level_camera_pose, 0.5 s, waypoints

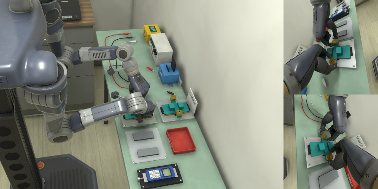R 90 1056 870, 0 100 0, 45 0 89, 9, tips 6 30 123, 17 62 125, 6 45 63, -10 43 56, -22 41 51. L 72 1056 962, 0 100 0, -68 0 73, 9, tips 22 -30 124, 15 -64 125, 7 -45 63, -10 -43 56, -22 -42 51. Base. Camera 1957, 7 72 69, 100 -9 0
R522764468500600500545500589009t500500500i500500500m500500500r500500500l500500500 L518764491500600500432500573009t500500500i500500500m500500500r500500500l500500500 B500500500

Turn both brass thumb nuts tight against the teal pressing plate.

R523764468499600501548500588000t518536484i505467484l501499501 L518764490500600500434500576000t492467485i507536482
